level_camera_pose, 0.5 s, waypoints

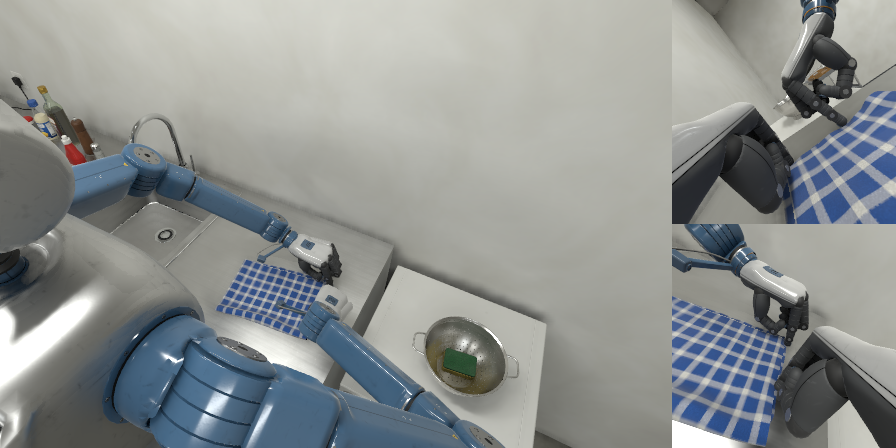R -21 1069 620, -18 98 13, 45 -3 89, 0, tips 30 62 114, 24 68 177, 9 62 106, -14 57 94, -31 55 85. L 15 1072 745, 45 86 -23, -78 50 38, 0, tips 30 -63 114, 25 -68 177, 9 -62 105, -15 -58 94, -31 -55 85. Camera 1149, 2 72 69, 100 -3 0
R495767405482598513545497589000t500500500i500500500m500500500r500500500l500500500 L504768436545586477422550538000t500500500i500500500m500500500r500500500l500500500

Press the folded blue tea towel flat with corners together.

R494768404482598513545496589000t500501500i500501501m500500501 L504768436544587477422550538000t501500500i499499500
